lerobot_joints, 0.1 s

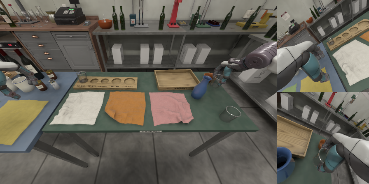R joints 111 78 -84 102 62 -58 46, 751 -532 923, 1 1 -100, 97 -24 1, 54, tips 21 18 153, 34 92 154, 9 93 154. L joints 114 101 -76 123 80 -61 26, 563 530 1021, 0 0 -100, -100 0 0, 72, tips 22 -12 153, 34 -104 155, 9 -104 155. Torso joints 385. Base. Head 0 46. Camera 232 0 1336, 70 0 -72, 0 -100 0
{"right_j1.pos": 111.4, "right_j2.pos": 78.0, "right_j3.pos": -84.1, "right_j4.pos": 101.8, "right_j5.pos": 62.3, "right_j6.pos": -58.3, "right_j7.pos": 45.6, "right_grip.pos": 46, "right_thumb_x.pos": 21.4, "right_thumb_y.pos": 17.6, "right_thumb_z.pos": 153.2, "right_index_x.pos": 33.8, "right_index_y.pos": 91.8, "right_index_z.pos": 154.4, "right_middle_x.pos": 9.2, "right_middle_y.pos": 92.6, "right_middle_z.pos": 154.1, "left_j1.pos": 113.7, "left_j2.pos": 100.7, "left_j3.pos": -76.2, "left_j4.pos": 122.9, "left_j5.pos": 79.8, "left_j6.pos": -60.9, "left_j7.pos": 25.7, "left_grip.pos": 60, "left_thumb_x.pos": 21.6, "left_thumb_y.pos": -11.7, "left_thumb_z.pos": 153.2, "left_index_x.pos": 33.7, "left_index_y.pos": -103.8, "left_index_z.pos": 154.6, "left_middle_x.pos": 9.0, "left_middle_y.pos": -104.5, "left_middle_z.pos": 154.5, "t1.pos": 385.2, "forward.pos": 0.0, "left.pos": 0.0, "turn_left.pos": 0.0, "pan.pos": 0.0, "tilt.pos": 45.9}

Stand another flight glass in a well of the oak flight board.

{"right_j1.pos": 114.6, "right_j2.pos": 73.6, "right_j3.pos": -85.5, "right_j4.pos": 101.3, "right_j5.pos": 62.0, "right_j6.pos": -60.8, "right_j7.pos": 47.4, "right_grip.pos": 33, "right_thumb_x.pos": 22.7, "right_thumb_y.pos": 39.9, "right_thumb_z.pos": 150.1, "right_index_x.pos": 32.5, "right_index_y.pos": 80.6, "right_index_z.pos": 152.5, "right_middle_x.pos": 8.9, "right_middle_y.pos": 81.1, "right_middle_z.pos": 151.2, "left_j1.pos": 113.9, "left_j2.pos": 100.6, "left_j3.pos": -75.9, "left_j4.pos": 122.8, "left_j5.pos": 80.0, "left_j6.pos": -61.2, "left_j7.pos": 25.6, "left_grip.pos": 60, "left_thumb_x.pos": 21.7, "left_thumb_y.pos": -11.3, "left_thumb_z.pos": 153.2, "left_index_x.pos": 33.5, "left_index_y.pos": -104.3, "left_index_z.pos": 154.5, "left_middle_x.pos": 9.0, "left_middle_y.pos": -104.5, "left_middle_z.pos": 154.5, "t1.pos": 382.2, "forward.pos": 0.1, "left.pos": 0.1, "turn_left.pos": 0.0, "pan.pos": 0.0, "tilt.pos": 45.9}
